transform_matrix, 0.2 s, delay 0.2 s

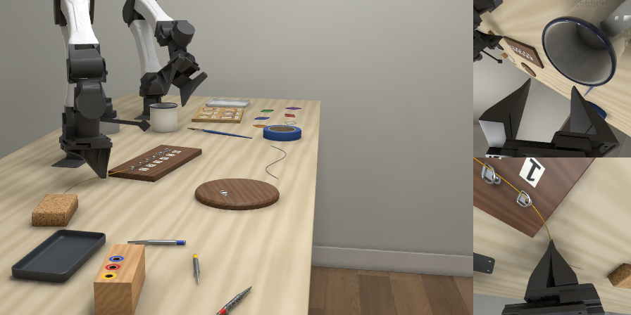R 198 -483 18, -6 -6 -100, 65 -76 0, 0. L 215 37 109, 33 -73 -60, 52 67 -52, 75. Camera 753 -1812 432, -18 95 -26, 98 19 1
right matrix: 0.758 0.649 -0.061 0.198 0.647 -0.760 -0.056 -0.483 -0.083 0.003 -0.997 0.018; gripper: 0.000
left matrix: -0.787 0.522 0.329 0.215 0.143 0.673 -0.725 0.037 -0.600 -0.524 -0.605 0.109; gripper: 0.075

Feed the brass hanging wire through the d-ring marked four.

right matrix: 0.746 0.663 -0.062 0.203 0.661 -0.749 -0.054 -0.474 -0.082 -0.001 -0.997 0.018
left matrix: -0.787 0.522 0.329 0.215 0.144 0.673 -0.725 0.037 -0.600 -0.523 -0.605 0.109
